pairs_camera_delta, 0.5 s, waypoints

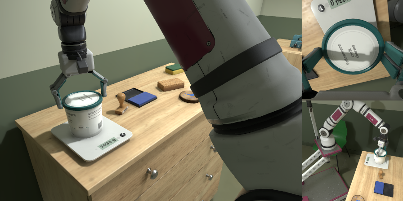R -203 0 668, 0 89 46, -88 22 -42, 118. Camera 430, 1 -89 -46

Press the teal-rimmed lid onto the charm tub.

position x=+1 y=-24 z=-14 rotation rx=-0.2 ry=+0.0 rz=+0.1 grip=+2
